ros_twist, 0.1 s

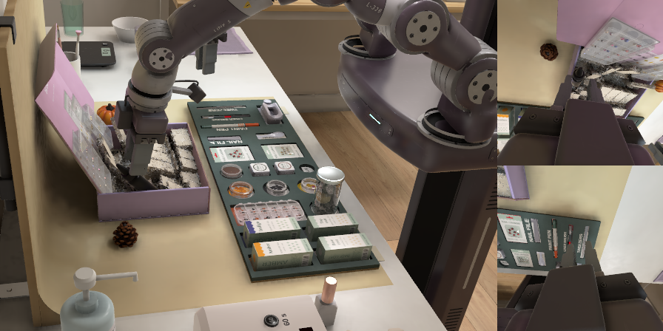R 418 -270 130, 0 0 -100, 30 -95 0, 20. L 612 107 119, 15 -15 -98, 12 -98 16, 32. Base. Camera 694 1006 674, -26 -81 -52, -96 25 9

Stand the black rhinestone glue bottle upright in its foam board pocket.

right_twist: {linear: {x: 0.000, y: 0.000, z: 0.000}, angular: {x: 0.00, y: 0.00, z: 0.00}}
right_gripper: {position: 0.020}
left_twist: {linear: {x: 0.007, y: -0.012, z: -0.085}, angular: {x: 0.00, y: 0.00, z: 0.00}}
left_gripper: {position: 0.032}
cmd_vel: {linear: {x: 0.000, y: 0.000}, angular: {z: 0.00}}
